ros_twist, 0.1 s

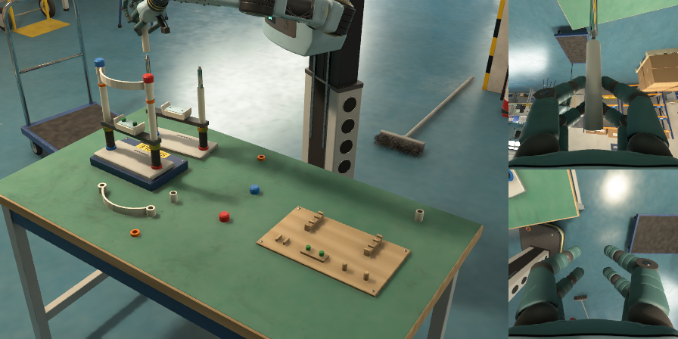R 429 -500 1051, 0 0 -100, 29 -96 0, 29, tips 18 -23 131, 19 23 131, -19 23 131, -19 -22 131. L 518 -172 1137, 13 -69 -71, 98 19 0, 15, tips 18 16 131, 19 -15 130, -19 -6 127, -19 5 127. Base. Camera 1123 1674 1787, -41 -75 -52, -88 48 0

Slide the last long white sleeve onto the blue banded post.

right_twist: {linear: {x: 0.000, y: 0.000, z: 0.000}, angular: {x: 0.00, y: 0.00, z: 0.00}}
right_gripper: {position: 0.030}
right_thumb: {thumb_x: 0.000, thumb_y: 0.000, thumb_z: 0.000}
right_index: {index_x: 0.000, index_y: 0.000, index_z: 0.000}
right_middle: {middle_x: 0.000, middle_y: 0.000, middle_z: 0.000}
right_ring: {ring_x: 0.000, ring_y: 0.000, ring_z: 0.000}
left_twist: {linear: {x: 0.001, y: -0.003, z: -0.025}, angular: {x: 0.06, y: 0.02, z: 0.00}}
left_gripper: {position: 0.000}
left_thumb: {thumb_x: 0.000, thumb_y: 0.000, thumb_z: 0.000}
left_index: {index_x: 0.000, index_y: 0.000, index_z: 0.000}
left_middle: {middle_x: 0.000, middle_y: 0.000, middle_z: 0.000}
left_ring: {ring_x: 0.000, ring_y: 0.000, ring_z: 0.000}
cmd_vel: {linear: {x: 0.000, y: 0.000}, angular: {z: 0.00}}
